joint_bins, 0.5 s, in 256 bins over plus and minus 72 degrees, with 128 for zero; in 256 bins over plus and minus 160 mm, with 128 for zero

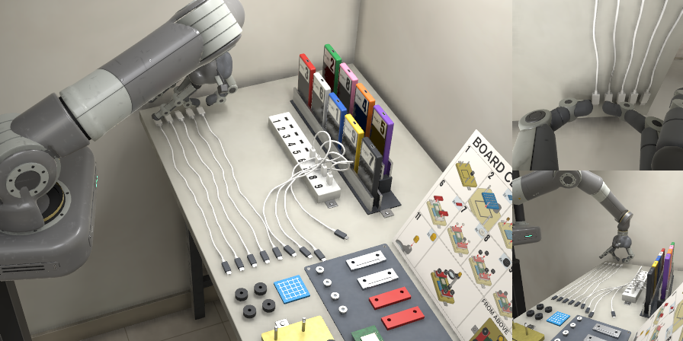R joints -24 69 52 82 147 -60 85, 374 568 42, -14 14 -98, -96 -27 10, 14, tips 0 -20 158, 30 125 157, 0 18 160, -30 125 157. Torso joints 843. Base. Camera 361 -1024 1251, 7 74 -67, 100 -9 1

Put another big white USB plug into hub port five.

127 133 125 127 124 132 125 23 128 128 128 128 128 128 128 128 128 128 128 128 128 128 128 128
